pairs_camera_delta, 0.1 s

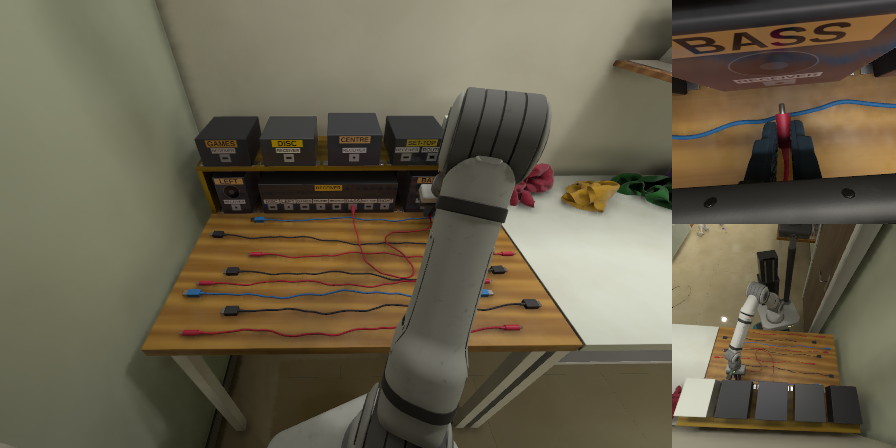R 290 -36 864, 0 45 89, 100 -1 0, 11. Base. Head -21 41. Camera 1359, 0 -76 -66

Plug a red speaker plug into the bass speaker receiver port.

position x=+0 y=-2 z=+4 rotation rx=-0.1 ry=+0.0 rz=+0.0 grip=-11 | base forward=+0 left=+0 turn_left=+0.0
